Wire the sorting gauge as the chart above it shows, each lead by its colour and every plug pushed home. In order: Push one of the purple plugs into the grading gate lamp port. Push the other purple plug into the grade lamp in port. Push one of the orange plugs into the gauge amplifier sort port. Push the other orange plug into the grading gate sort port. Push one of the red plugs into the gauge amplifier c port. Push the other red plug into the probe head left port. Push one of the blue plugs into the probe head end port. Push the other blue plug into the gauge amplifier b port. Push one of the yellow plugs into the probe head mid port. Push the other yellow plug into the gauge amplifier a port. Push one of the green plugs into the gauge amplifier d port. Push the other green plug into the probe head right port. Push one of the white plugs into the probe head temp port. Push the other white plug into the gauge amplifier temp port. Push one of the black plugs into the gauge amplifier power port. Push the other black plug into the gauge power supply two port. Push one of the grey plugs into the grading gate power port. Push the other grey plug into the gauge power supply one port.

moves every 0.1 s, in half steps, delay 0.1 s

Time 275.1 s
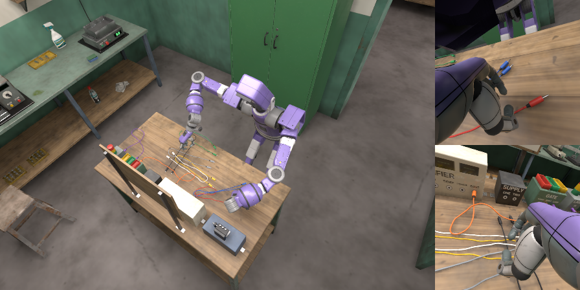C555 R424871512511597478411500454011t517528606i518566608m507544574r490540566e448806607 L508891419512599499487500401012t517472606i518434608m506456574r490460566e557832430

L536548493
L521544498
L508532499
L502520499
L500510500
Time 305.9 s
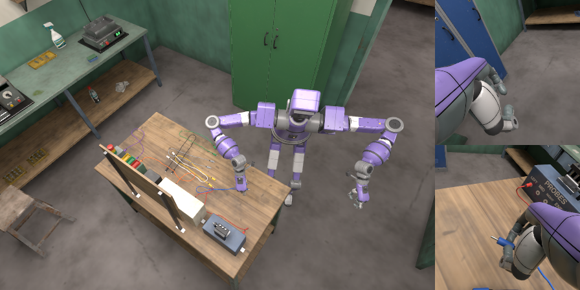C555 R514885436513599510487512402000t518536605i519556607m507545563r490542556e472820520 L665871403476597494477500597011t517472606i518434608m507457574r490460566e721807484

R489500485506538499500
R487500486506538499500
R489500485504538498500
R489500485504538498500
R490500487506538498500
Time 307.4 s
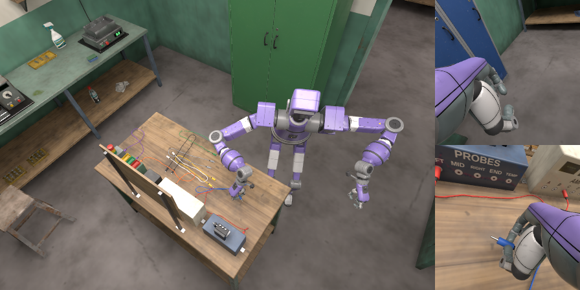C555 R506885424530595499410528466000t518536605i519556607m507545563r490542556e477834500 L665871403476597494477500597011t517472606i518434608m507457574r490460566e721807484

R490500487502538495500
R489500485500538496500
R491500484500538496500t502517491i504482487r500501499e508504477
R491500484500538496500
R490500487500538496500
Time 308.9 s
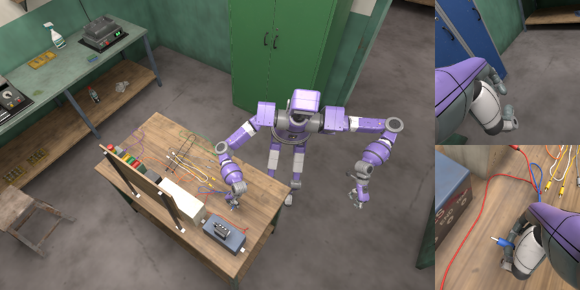C555 R497888409526590465430542557000t517536605i519556607m507545563r490543555e486842483 L665871403476597494477500597011t517472606i518434608m507457574r490460566e721807484

R487518486500500500500
hold
hold
hold
R495504489500502500500
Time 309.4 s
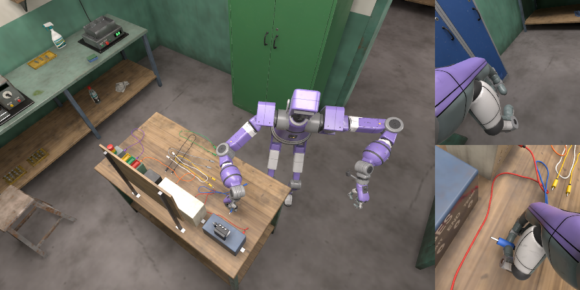C555 R495891406526590465430542558000t517536605i519556607m507545563r490543555e488843481 L665871403476597494477500597011t517472606i518434608m507457574r490460566e721807484

R488508477
R481510467498502501500e513492475
R477512462498502501500e516490471
R476512465
R478508468499502503500
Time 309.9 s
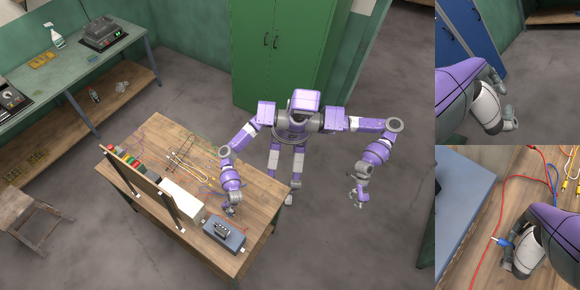C555 R490893399525590465431542559000t517536605i519556607m507545563r490543555e491841476 L665871403476597494477500597011t517472606i518434608m507457574r490460566e721807484

R483502475
R487500484
R491500489
R494500492
hold
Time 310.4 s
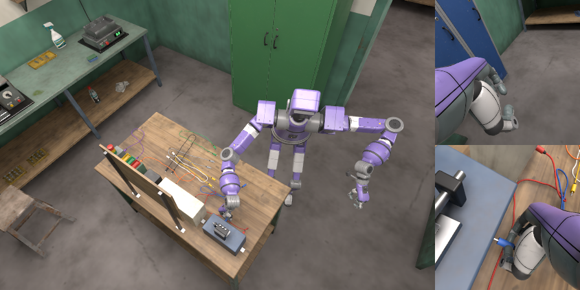C555 R486894393524590464431542559000t517536605i519556607m507545563r490543555e494840471 L665871403476597494477500597011t517472606i518434608m507457574r490460566e721807484

hold
hold
R495500493
R491500489
R493500488
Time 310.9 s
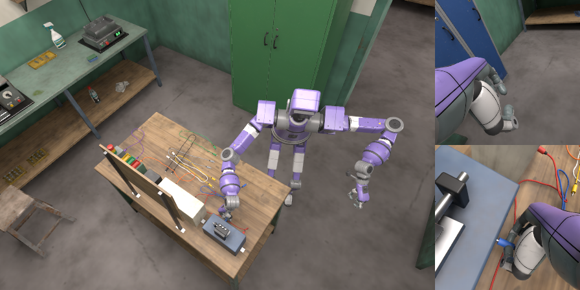C555 R486894393524590464431542559000t517536605i519556607m507545563r490543555e495840470 L665871403476597494477500597011t517472606i518434608m507457574r490460566e721807484

R495500489
R493498490
R493498488
R493498488
R492498486
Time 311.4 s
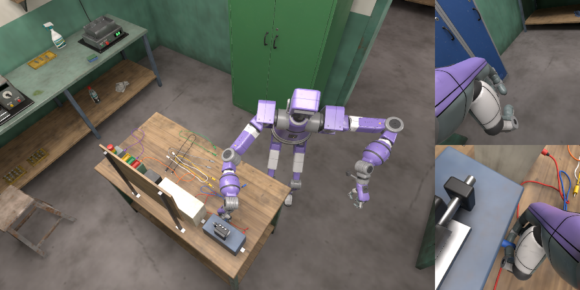C555 R485894391524590464431542560000t516536605i519556607m507545563r490543555e496839468 L665871404476597494477500597011t517472606i518434608m507457574r490460566e721807484

hold
hold
Rt505517492i504482486
hold
Rt504513494i503485490
R498498496t501504498i501494497
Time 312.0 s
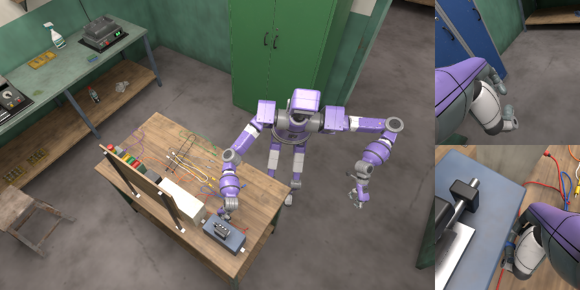C555 R484894391524590464431542560000t516536605i519556607m507545563r490543555e497839467 L665871404476597494477500597011t517472606i518434608m507457574r490460566e721807484

R499498498500500500500t500499500i499500500
R499500498t500499500i500501500
R500500500t500498500i500501500
R500500500500500500500t500497501i500501499
R501498502t500494500i499506499m500500502r500499502
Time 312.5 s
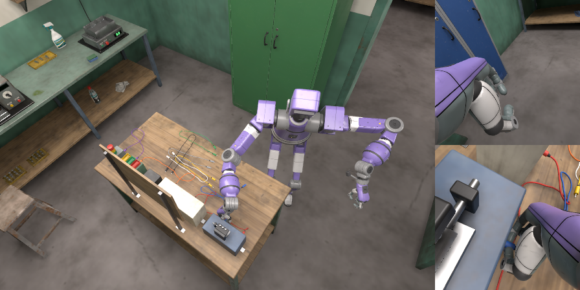C555 R484894391524590464431542559002t515534606i518558608m507545563r490543555e496839468 L665871403476597494477500597011t517472606i518434608m507457574r490460566e721807484

R499490509t501493500i499508499m500499506r500499505
R501478517t501497500i499507500r500499506
R508464534t502499501i500503501m500500506r500499505
R519456550i500500501m500500506r500499505
R532452565500496500500r500499504e456494556
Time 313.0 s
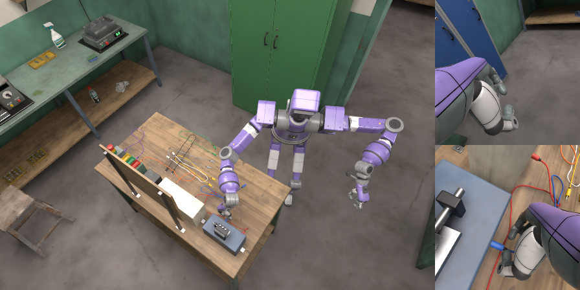C555 R485889394523590463431542559012t516528606i517566607m507544569r490542561e493839472 L665871403476597494477500597011t517472606i518434608m507457574r490460566e721807484

R541458570503488501500r500499503
R535470552503476503500r500499502
R524486525505468502500
R517496508505464502500
R511498500503462503500
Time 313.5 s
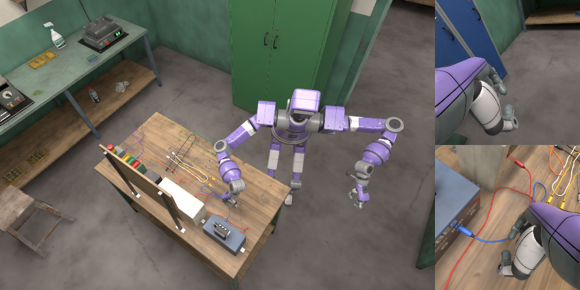C555 R493880408526591468422539549012t517528607i518566608m507544574r490540566e485838483 L665871403476597494477500597011t517472606i518434608m507457574r490460566e721807484

R508498499502462506500
R508500499502462506500
R510500498502462506500
R508500499501464506500
R507500497500464504500
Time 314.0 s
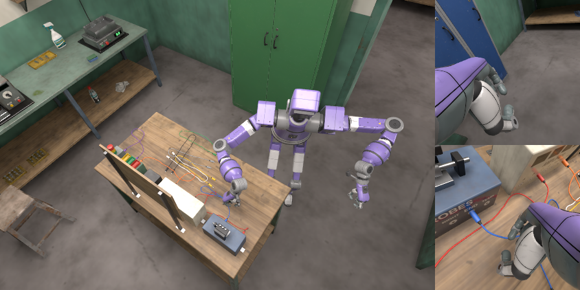C555 R496880409531593481408535520012t517528607i518566608m507544574r490540566e484836484 L665871403476597494477500597011t517472606i518434608m507457574r490460566e721807484

R507500497500464504500
R509500496500462504500e492488508
R510500498501462506500
R508498499500464504500
R508500499498464505500
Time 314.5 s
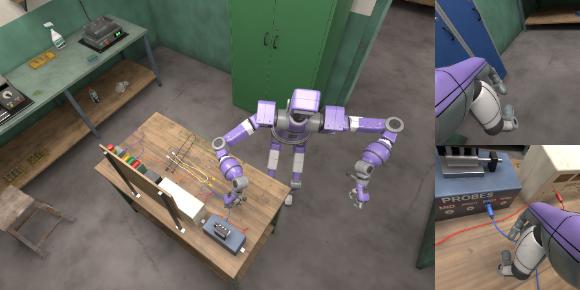C555 R498880408531595493406529484012t517528607i518566608m507544574r490540566e482834486 L665871403476597494477500597011t517472606i518434608m507457574r490460566e721807484

R507500497498464505500
R509500496498462505500
R510500498498464505500
R510500498498464505500
R507500501497464503500
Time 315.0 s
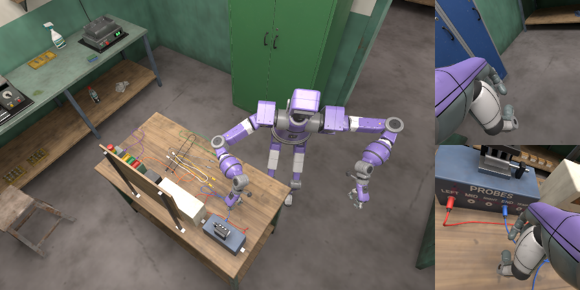C555 R501880408526596501415524453012t517528607i518566608m507544574r490540566e480833489 L665871403476597494477500597011t517472606i518434608m507457574r490460566e721807484

R507502506497462503500
R507504512495464504500
R506504519495464504500
R504504524496462502500
R504504529496462502500
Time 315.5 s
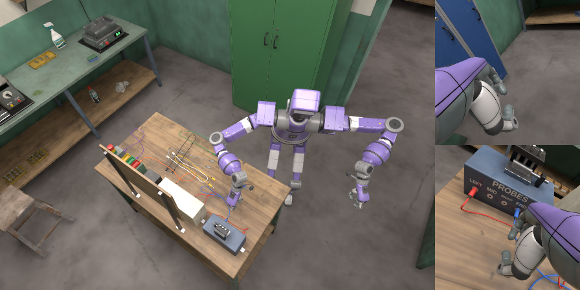C555 R502881411521598507436519426012t517528607i518566608m507544574r490540566e478832495 L665871403476597494477500597011t517472606i518434608m507457574r490460566e721807484

R503506532494464502500
R501508532494464502500
R503508532494464502500
R503506532496464502500
R503506533496462502500
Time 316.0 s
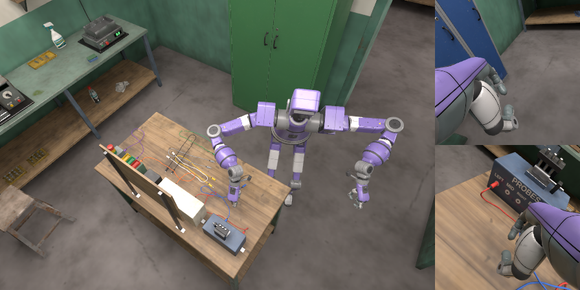C555 R503883419516598508464514408012t517528607i518566608m507544574r490540566e474828507 L665871403476597494477500597011t517472606i518434608m507457574r490460566e721807484

R503508533496462500500
R503508532494464501500
R501506532494464501500
R503506533496464500500
R503508533495462498500
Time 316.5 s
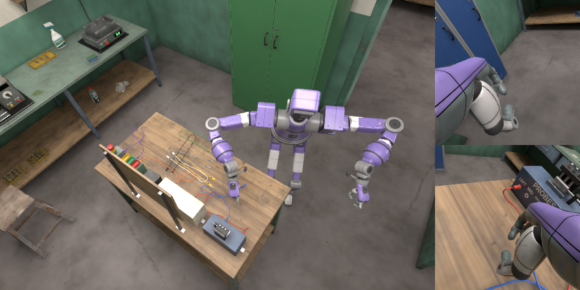C555 R503884428512599508498509400012t517528607i518566608m507544574r490540566e472822517 L665871403476597494477500597011t517472606i518434608m507457574r490460566e721807484

R503508532495462498500
R503506532495462498500
R503506533495462498500
R503506533495464498500
R503508532495464498500
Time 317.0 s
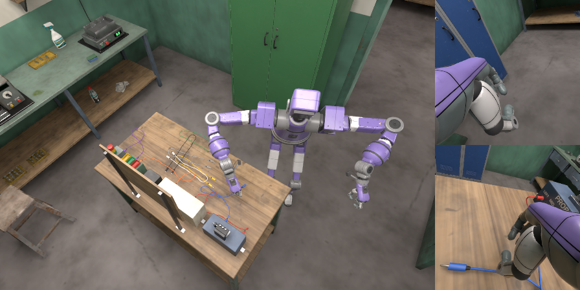C555 R504886437510599507532504405012t517528607i518566608m507544574r490540566e471816524 L665871403476597494477500597011t517472606i518434608m507457574r490460566e721807484

R502506530497464497500
R503506527497468499500
R503504523497474499500
hold
hold
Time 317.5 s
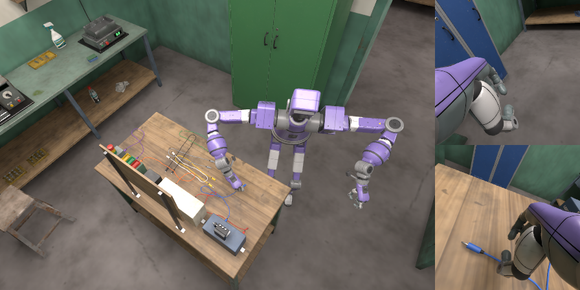C555 R505888444510599506557500418012t517528607i518566608m507544574r490540566e471813527 L665871403476597494477500597011t517472606i518434608m507457574r490460566e721807484

R500502500
hold
R501502502
R510512509500498500500
R520526517
R532540523
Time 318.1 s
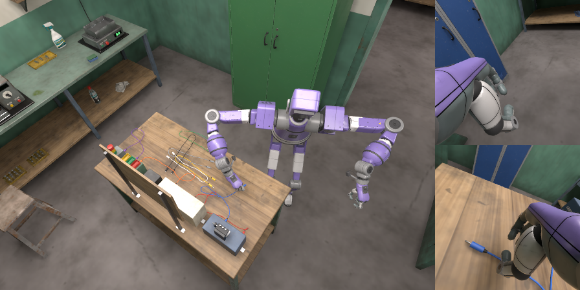C555 R506890445510599507558500418012t517528607i518566608m507544574r490540566e472813527 L665871403476597494477500597011t517472606i518434608m507457574r490460566e721807484

R535546526
R529548522
R517544514
R509534507
R503522501
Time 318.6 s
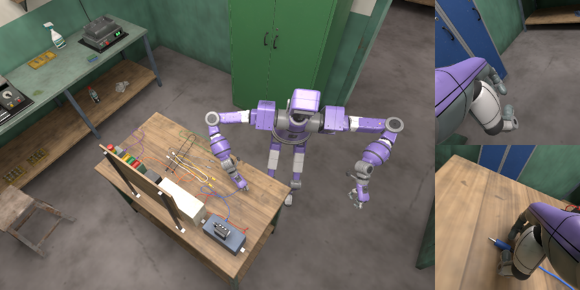C555 R513901450510599507558500418012t517528607i518566608m507544574r490540566e472816526 L665871403476597494477500597011t517472606i518434608m507457574r490460566e721807484

R498510501
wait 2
R500504500t500502500i500497500
Rt500505500i501495500
hold
Ri501495500
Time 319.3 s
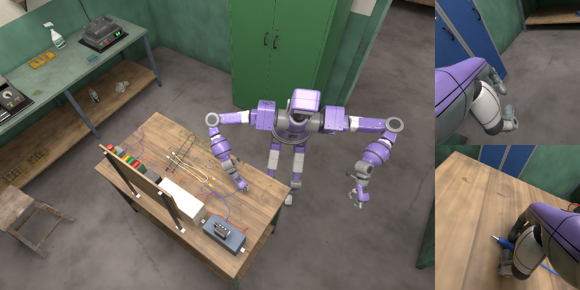C555 R513903450510599507558500418009t518530606i518563608m507544574r490540566e472818525 L665871403476597494477500597011t517472606i518434608m507457574r490460566e721807484

R500502500i500495500
hold
Rt500502500i500496500
Rt500502499i500497499
Rt501510495i502491495m500500498r500500497
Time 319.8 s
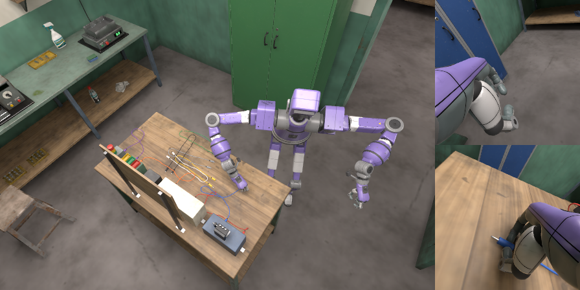C555 R513903450510599507558500418002t518533606i518557608m507544574r490540566e472818525 L665871403476597494477500597011t517472606i518434608m507457574r490460566e721807484

Rt502517490i503485489m500500497
R500500500t502518490i503484489m500500497r500500497
R500490500t502519490i503482489m500500497r500500497
R500478500m500500497r500500497
R497456497m500500497r500500497
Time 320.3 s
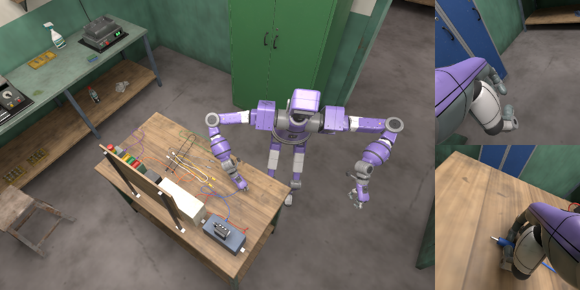C555 R513903451510599507558500418000t517536605i520556607m507544570r490540562e472818526 L665871403476597494477500597011t517472606i518434608m507457574r490460566e721807484

R493440494t503518489m500500497r500500497
R493440494
R492448497m500500497r500501498
R495470498
R499490498
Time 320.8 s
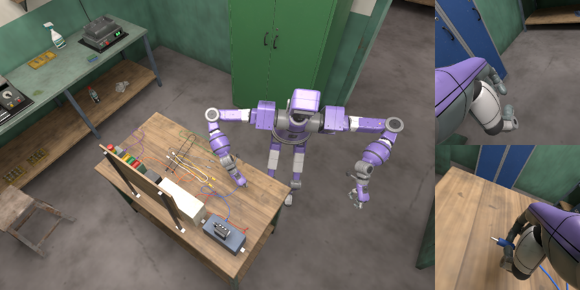C555 R512889450509599507558500418000t517536605i519556608m507544566r490540558e472811529 L665871403476597494477500597011t517472606i518434608m507457574r490460566e721807484

Ri504482487m500501498r500501499
hold
R498500501500502500500
R493500499500510500500r500501499
R487500499499518498500
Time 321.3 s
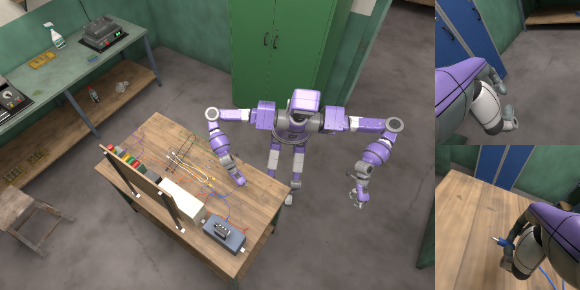C555 R512888449510599507557500418000t517536605i519556608m507545563r490542557e472810529 L665871403476597494477500597011t517472606i518434608m507457574r490460566e721807484

R481500497499528498500
R477500497499536498500e503486516
R475500498497538499500e503488518
R475500498498538501500
R475498498498538501500
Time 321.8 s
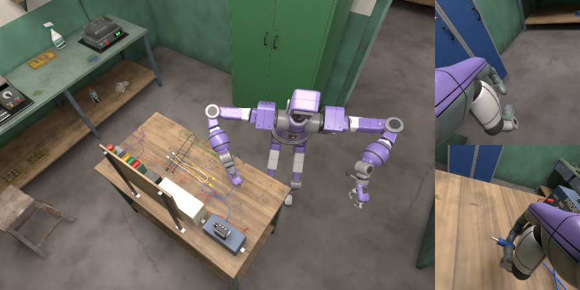C555 R506888449512599503533499406000t517536605i519556608m507545563r490543556e472807533 L665871403476597494477500597011t517472606i518434608m507457574r490460566e721807484

R476502499498538501500
R475500498497538499500
R475500498497540499500
R474500496498540501500
R475500498498538501500
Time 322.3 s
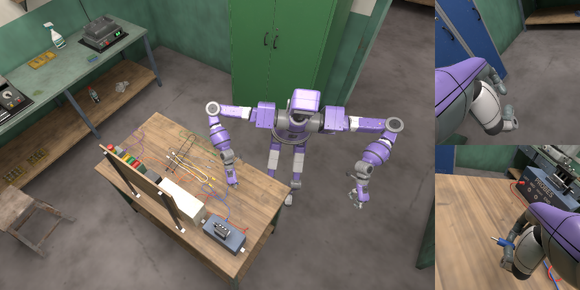C555 R500888448512599497499497400000t517536605i519556608m507545563r490543556e473804536 L665871403476597494477500597011t517472606i518434608m507457574r490460566e721807484

R475500498498538501500
R475500498498540501500
R477498497498538501500
R475500498498538501500
R475500498498538501500t504517490
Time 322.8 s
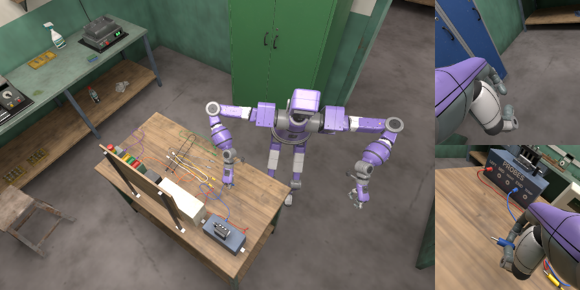C555 R493888447510599491464495407000t517536605i519556608m507545563r490543556e473806536 L665871403476597494477500597011t517472606i518434608m507457574r490460566e721807484

R477500497499538503500
R477500497499538503500
R477500497499540503500
R475500498499538503500
R475500498499538503500
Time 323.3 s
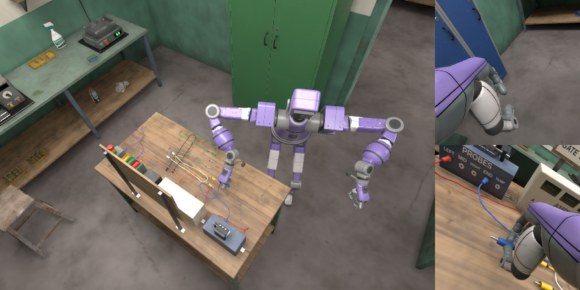C555 R486888446504599487434493425000t518536605i519556608m507545563r490543556e472809533 L665871403476597494477500597011t517472606i518434608m507457574r490460566e721807484

R475500498499538503500
R477500497499540503500
R477500497499538503500
R477500497499538503500
R477500497501538502500
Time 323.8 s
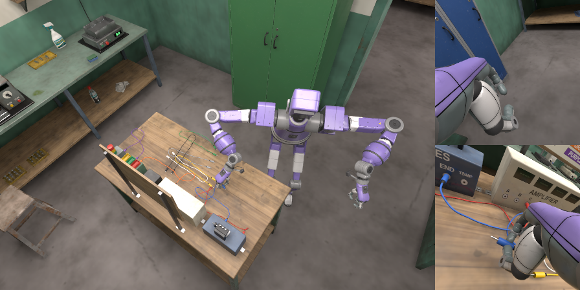C555 R480888445498599485412491453000t518536605i519556608m507545563r490543556e472814527 L665871403476597494477500597011t517472606i518434608m507457574r490460566e721807484

R477500497501538502500
R477500497501538502500
R477502497502538504500
R477500497502538504500
R476500495499538503500
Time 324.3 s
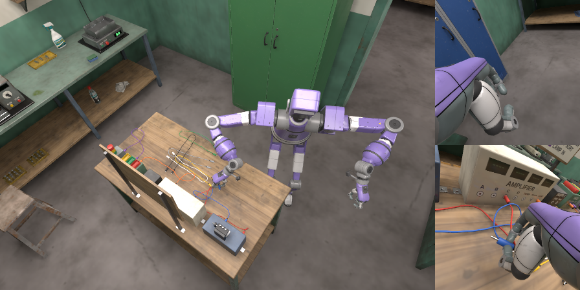C555 R473888445491599487401490486000t518536605i519556608m507545563r490543556e472820519 L665871403476597494477500597011t517472606i518434608m507457574r490460566e721807484

R478500494499538503500e503512462
R479500496501538502500e504512463
R477498497502538504500
R477502497502538504500
R476502495501538502500
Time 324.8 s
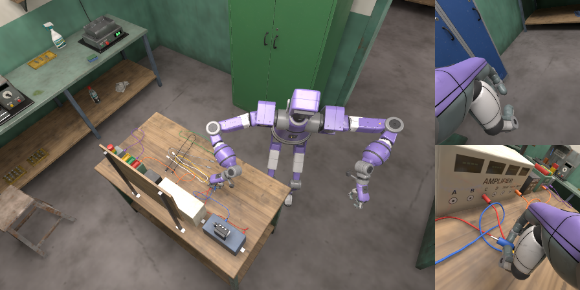C555 R467888444486599492403488522000t518536605i519556608m507545563r490543556e473824510 L665871403476597494477500597011t517472606i518434608m507457574r490460566e721807484

R477500497501538502500
R477500497503538503500
R476500495503536503500
R473504488501538502500t502517491i504482486
R469508483501534502500
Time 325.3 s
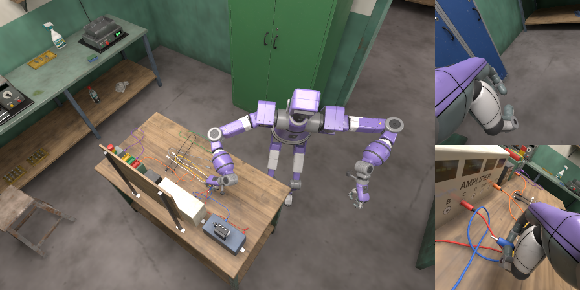C555 R460888443482598499417485554000t518536605i519556608m507545563r490543556e475829501 L665871403476597494477500597011t517472606i518434608m507457574r490460566e721807484

R470512476501522502500
R474516474501510502500
R486510482
hold
hold
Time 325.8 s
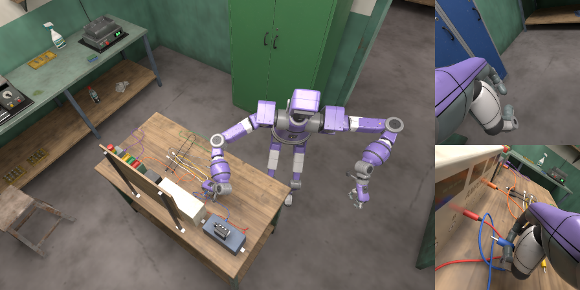C555 R454891438481598503428484568000t518536605i519556607m507545563r490543556e479832492 L665871403476597494477500597011t517472606i518434608m507457574r490460566e721807484

hold
R492504491498496501500
R482508479496494502500e503496486
R476512469496490502500
R472514464497490503500
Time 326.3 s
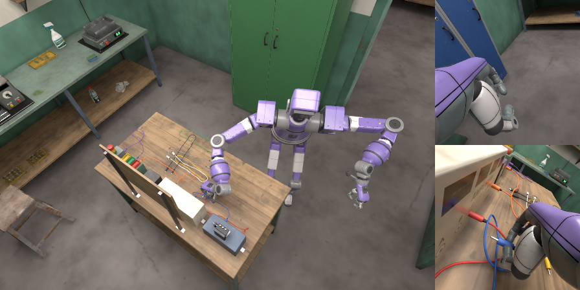C555 R452892436481598502427484566000t518536605i519556607m507545563r490543556e479832491 L665871403476597494477500597011t517472606i518434608m507457574r490460566e721807484

R472512466497492503500
R476508469496492502500
R482504477
R487500484
R491500489t502519488i504481487
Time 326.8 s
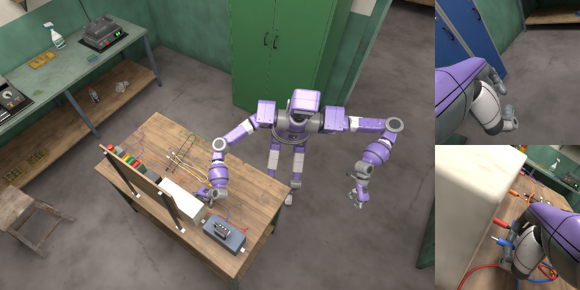C555 R445894427479598498422485561000t518536605i519556607m507545563r490543556e482833485 L665871403476597494477500597011t517472606i518434608m507457574r490460566e721807484

R494500492
hold
hold
R499500498
hold
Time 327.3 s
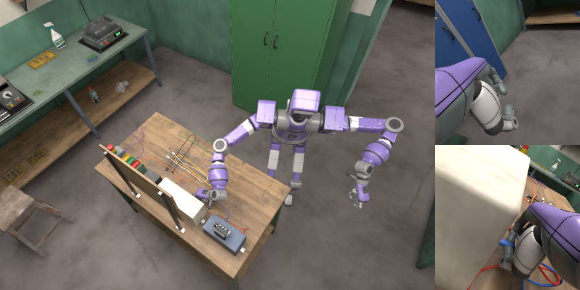C555 R444894425479598498422485561000t517536605i519556608m507545563r490543556e483833483 L665871403476597494477500597011t517472606i518434608m507457574r490460566e721807484

hold
R495500493
R491500489
R493500488
R495500489
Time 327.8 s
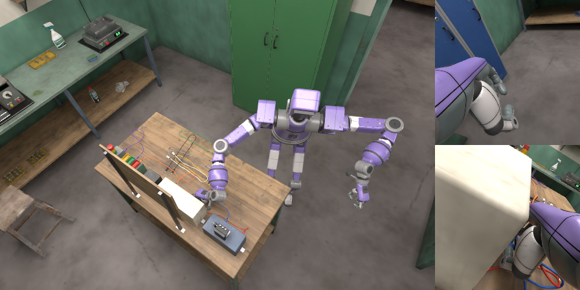C555 R443894424479598498422485561000t517536605i519556608m507545563r490543556e483833482 L665871404476597494477500597011t517472606i518434608m507457574r490460566e721807484

R495500489
R494500487
R494500485
R494500485
hold
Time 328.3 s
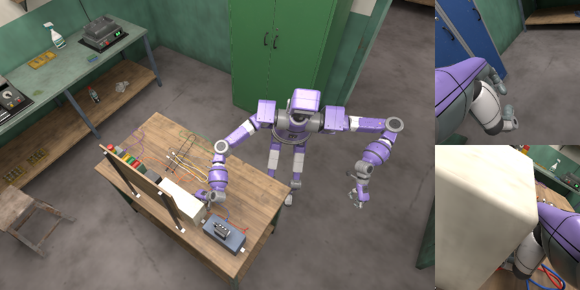C555 R442894424479598498423485561000t515537605i519556608m507545563r490543556e484834481 L665871404476597494477500597011t517472606i518434608m507457574r490460566e721807484

R494500487
hold
hold
hold
hold
R496500491
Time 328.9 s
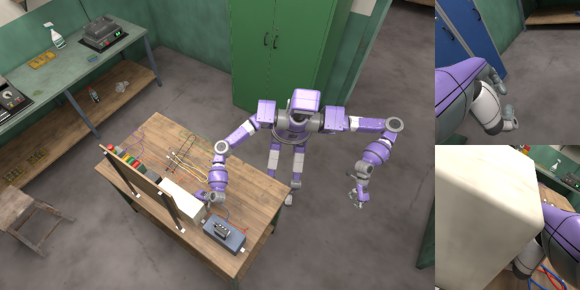C555 R442894423479598498423485561000t516537605i519556608m507545563r490543556e485833480 L665871404476597494477500597011t517472606i518434608m507457574r490460566e721807484

hold
hold
R498500494t504515492i503484490
R498500496t501505498i501494498
R499500498t500499500i499500500
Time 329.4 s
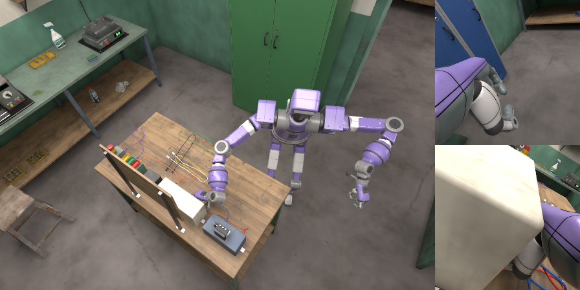C555 R442894423479598498422485561000t516536605i519556608m507545563r490543556e485833480 L665871404476597494477500597011t517472606i518434608m507457574r490460566e721807484

R500502500t500499500i500501500
Rt500498500i500501499
R500500500t500498500i500502499
R503488503t500495500i499506499m500500502r500499502
R510474509t501494501i499507499m500499506r500499505
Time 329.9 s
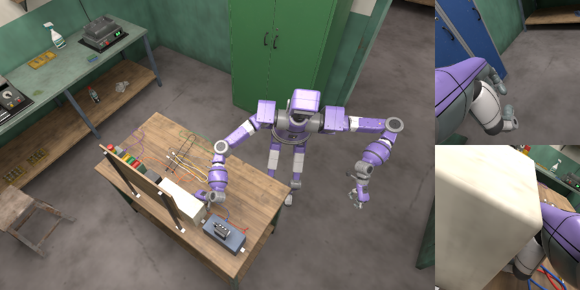C555 R442894423479598498422485561004t515533606i518559608m507545563r490543556e484833481 L665871403476597494477500597011t517472606i518434608m507457574r490460566e721807484

R522460521t502496501i500504500r500498506
R535454535t502500500i500501500m499500506r500498506
R546454552500496500500t501502500m499500506r500499505e467474560
R554458560499490498500e466472569
R543472545501480497500m500500502r500500502e475476559
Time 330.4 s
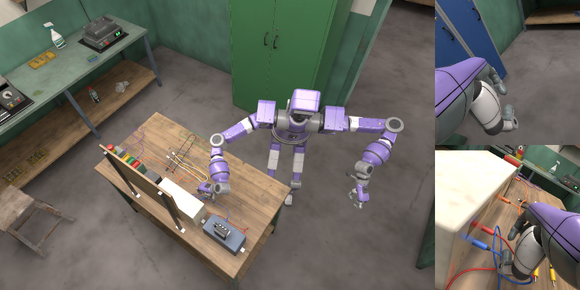C555 R451883432479598496421485559009t517530606i518564608m506544572r490540564e478829490 L665871403476597494477500597011t517472606i518434608m507457574r490460566e721807484

R527488521501470497500m500500501
R515498504500464496500
R509502496500462496500
R506504493500464496500
R506504493500464496500
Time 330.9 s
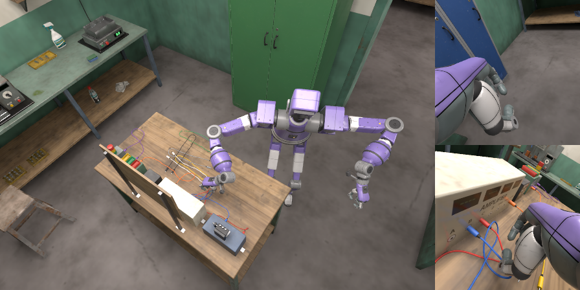C555 R457880435483598491407487533008t517531606i518564608m506543574r490540566e474824503 L665871403476597494477500597011t517472606i518434608m507457574r490460566e721807484

R507504495499464498500
R507504495499462498500
R506504493500462496500
R506504493500464496500
R506504493501464497500
